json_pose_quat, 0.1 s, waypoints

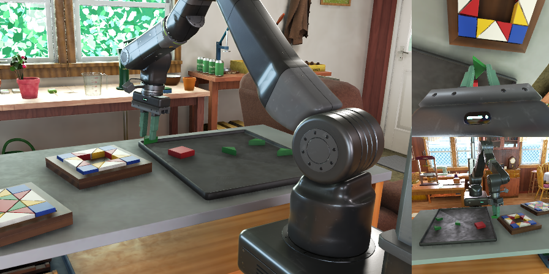R 700 99 949, 5 9 -99, 91 41 8, 28. Base. Camera -445 547 1278, 84 -47 -26, -48 -87 2
{"arm": {"position": [0.700, 0.099, 0.949], "rotation": [0.001, -0.543, -0.838, -0.051], "gripper": 0.028}, "base": [0.000, 0.000, 0.000]}

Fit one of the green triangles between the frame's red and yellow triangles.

{"arm": {"position": [0.706, 0.169, 0.949], "rotation": [-0.007, -0.466, -0.882, -0.069], "gripper": 0.023}}
